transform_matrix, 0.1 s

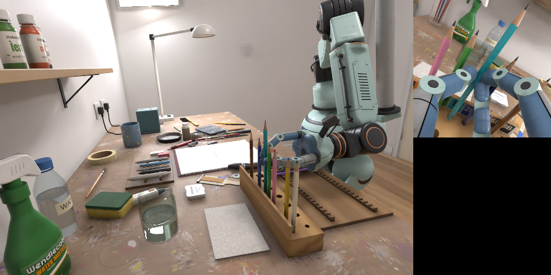R 466 475 125, 100 7 -1, 7 -100 0, 4, tips 0 -15 149, 6 3 146, -7 3 146. Base. Camera 669 903 328, -16 -94 -30, -98 19 -7
matrix: 0.011 0.072 0.997 0.466 0.003 -0.997 0.072 0.475 1.000 0.002 -0.011 0.125; gripper: 0.004; thumb: 0.000 -0.015 0.149; index: 0.006 0.003 0.146; middle: -0.007 0.003 0.146
base: 0.000 0.000 0.000

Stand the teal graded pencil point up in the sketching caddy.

matrix: 0.012 0.072 0.997 0.470 0.005 -0.997 0.072 0.475 1.000 0.004 -0.012 0.122; gripper: 0.000; thumb: 0.000 -0.005 0.146; index: 0.001 -0.003 0.142; middle: -0.001 -0.004 0.142
